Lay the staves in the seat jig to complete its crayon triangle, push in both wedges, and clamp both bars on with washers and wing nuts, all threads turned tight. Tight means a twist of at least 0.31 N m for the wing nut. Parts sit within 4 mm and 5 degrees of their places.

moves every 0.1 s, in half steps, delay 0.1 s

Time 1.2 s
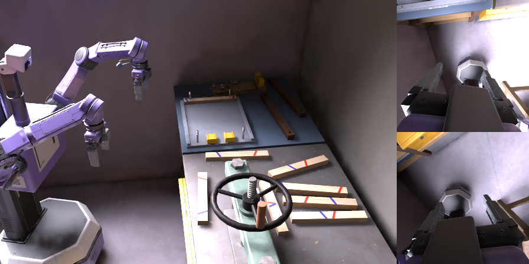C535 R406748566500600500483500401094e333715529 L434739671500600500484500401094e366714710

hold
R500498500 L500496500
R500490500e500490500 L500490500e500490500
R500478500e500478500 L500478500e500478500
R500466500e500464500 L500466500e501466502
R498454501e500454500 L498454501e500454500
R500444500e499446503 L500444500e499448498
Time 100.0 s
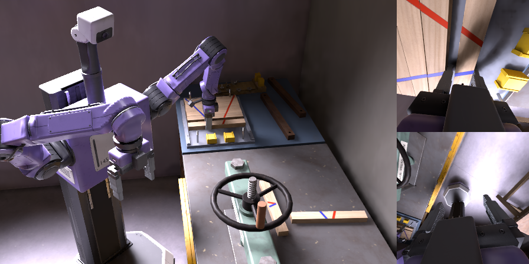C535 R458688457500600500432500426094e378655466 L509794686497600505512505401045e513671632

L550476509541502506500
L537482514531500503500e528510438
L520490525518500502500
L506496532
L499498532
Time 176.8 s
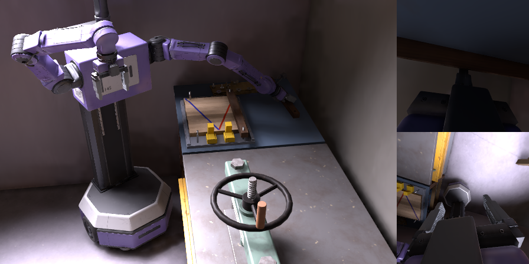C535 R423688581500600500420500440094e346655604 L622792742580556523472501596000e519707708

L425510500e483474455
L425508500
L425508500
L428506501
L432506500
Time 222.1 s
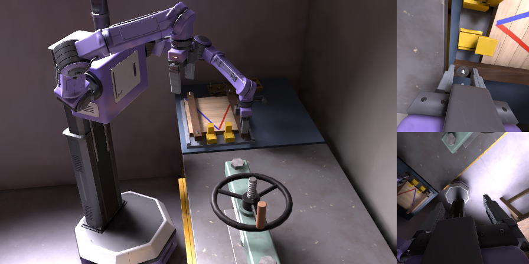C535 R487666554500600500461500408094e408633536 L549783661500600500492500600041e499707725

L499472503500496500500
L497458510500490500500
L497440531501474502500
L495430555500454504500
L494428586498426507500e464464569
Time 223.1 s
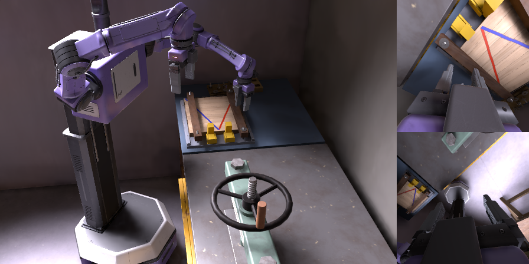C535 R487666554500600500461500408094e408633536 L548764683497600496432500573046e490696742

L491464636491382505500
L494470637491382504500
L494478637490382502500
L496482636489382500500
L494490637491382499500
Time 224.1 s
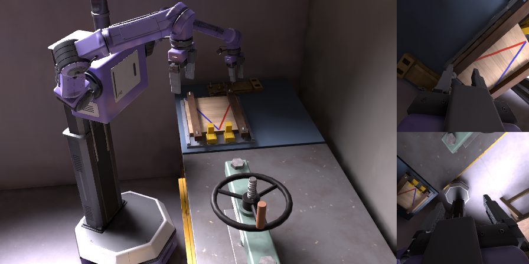C535 R487666554500600500461500408094e408633536 L545757740515598488439499421046e455684763

L495532645498382490500
L493538646500382489500
L493544646500382489500
L493550646503384490500
L492556642503386490500
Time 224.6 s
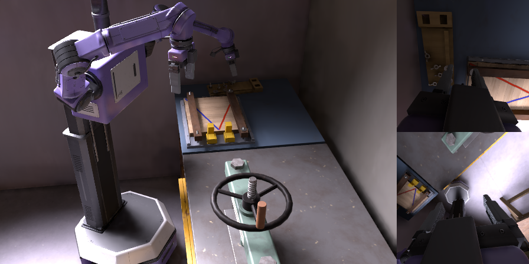C535 R487666554500600500461500408094e408633536 L544764770526597504517500402046e451682764

L489562636505390492500
L491564617506404493500
L490562593507424495500
L495552560505450496500
L496540534504472499500
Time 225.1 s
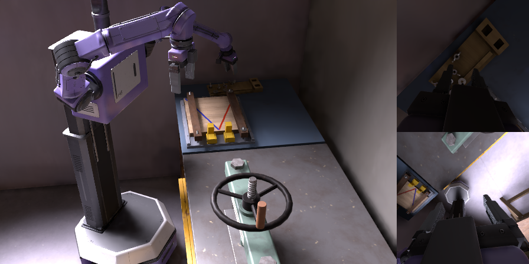C535 R487666554500600500461500408094e408633536 L542776794521595523576500435046e459686762

L499526513
L500514504
hold
hold
hold
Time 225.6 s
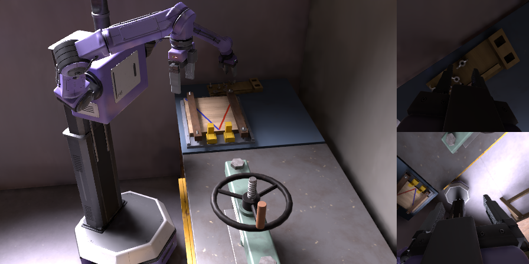C535 R487666554500600500461500408094e408633536 L542780797519595526581500441046e461687761

hold
L503512501
L504526505500498500500
L508548510
L509562514
L509568512500498500500
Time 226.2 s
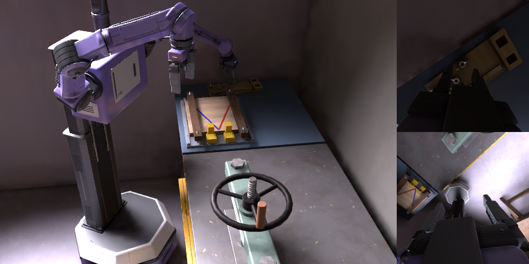C535 R487666554500600500461500408094e408633536 L543785798519595526581500442046e466690760

L505562509
L504544505
L501528502
L500514500
hold
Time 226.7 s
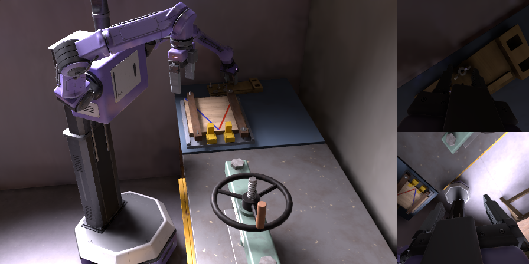C535 R487666554500600500461500408094e408633536 L544795799519595526582500442046e471695757

hold
L500500500500500500460
L500500500500500500460
L500498500500500500476
hold
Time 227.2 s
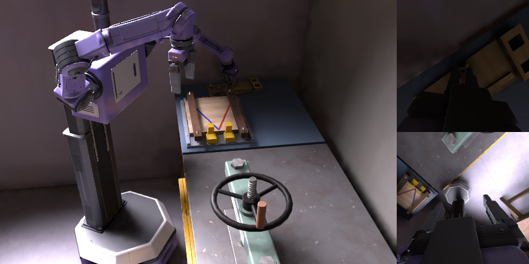C535 R487666554500600500461500408094e408633536 L544796799519595526582500442018e471695756

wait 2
L500496500
L499490498
L500474496
L498458490500498500500
L497436469500492500500
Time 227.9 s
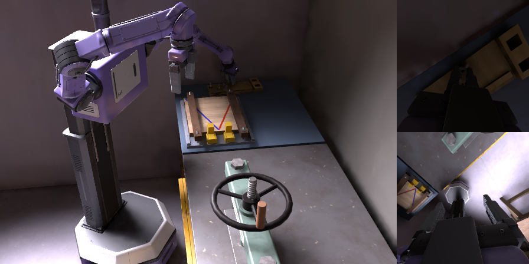C535 R487666554500600500461500408094e408633536 L544793799519595526582500442018e470693758

L492424445500488500500
L490414410502480499500
Re502500499 L486414383502474499500e449458519
L485416363502470499500
L483420353500468500500
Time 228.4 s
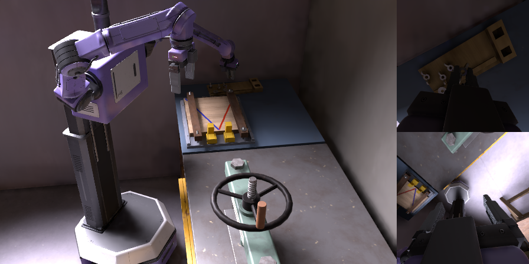C535 R487666554500600500461500408094e408633536 L541777782515594529589500454018e459685762

L483424348500466500500
L483432353500468500500
L485450369500472500500
L486472394500476500500
L490494429
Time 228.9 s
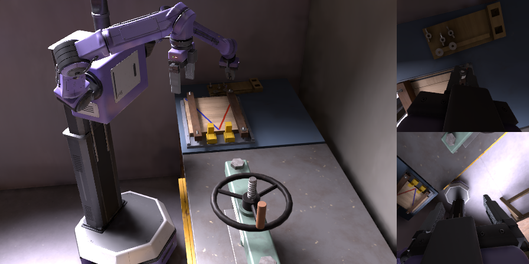C535 R487666554500600500461500408094e408633536 L538765754510594532596499473018e459684762

L495510457499490503500
L497514482
L499512492
hold
hold
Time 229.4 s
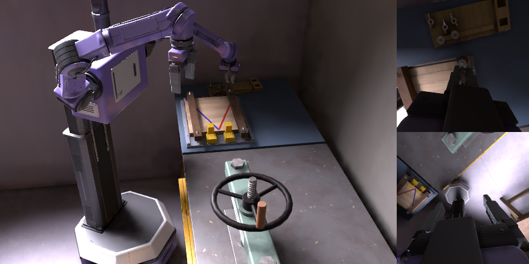C535 R487666554500600500461500408094e408633536 L538766749507594532597500477018e461685761

hold
L501506502
L500514506
L502530510
L500540513
L501546508
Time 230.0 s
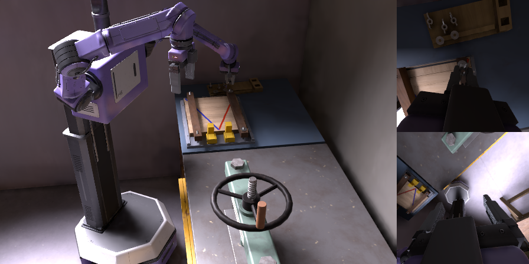C535 R487666554500600500461500408094e408633536 L538770750507595532597500477018e462686761

L500544506499500498500
L500536504
L500530500
L500522500
L500520500
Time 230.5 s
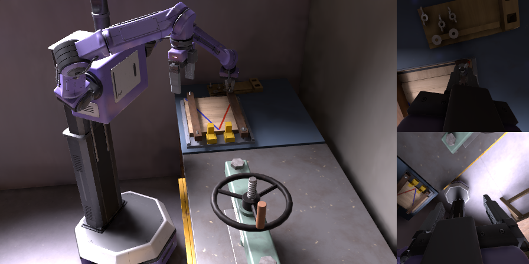C535 R487666554500600500461500408094e408633536 L538777751508595532597500477018e464687760

L500514500
L499512498
hold
hold
L499502498498526501500
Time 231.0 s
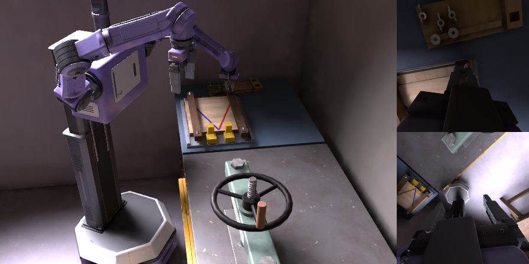C535 R487666554500600500461500408094e408633536 L538780751508594532597499477018e465688760

L499502498498552501500
L499502498498588501500
L499502498499610503500e454472515
L499502498499626503500
L499502498499632503500
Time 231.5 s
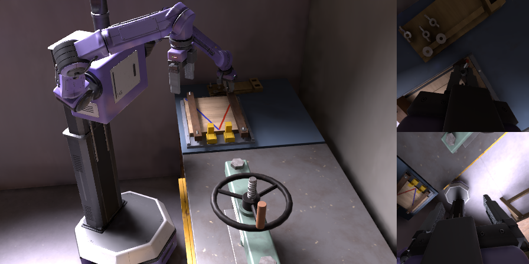C535 R486666554500600500461500408094e408633536 L538780751524594523570499429018e458684762

L499502498501632502500
L499502498501630502500
L499502498501616502500
L499502498501598502500
L499502498500566500500e502500499
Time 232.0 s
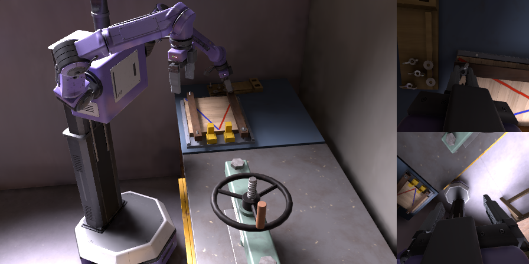C535 R487666554500600500461500408094e408633536 L538780751533595497493499400018e451682764

L501500497501536502529
L507494497503514507500
L515486499506504515500
L511486502508502527500
L503492503510500537500
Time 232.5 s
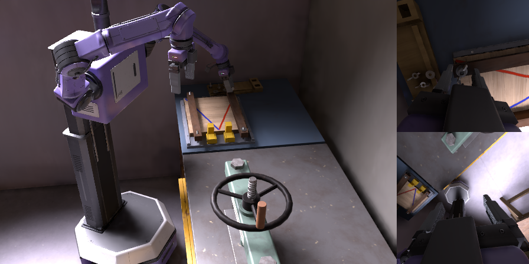C535 R487666554500600500461500408094e408633536 L540778751525597494477500403047e454682763

L493498505510500543500
L489498504511498545500
L487496505508500533500
L485492510
L467492525503500507500
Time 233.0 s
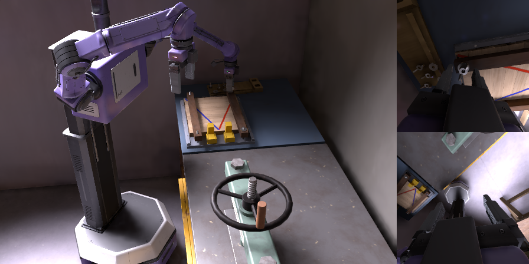C535 R487666554500600500461500408094e408633536 L538778752501600500477500403047e462686761

L448496543
L461500560
L493500567
L543500552
L580502530
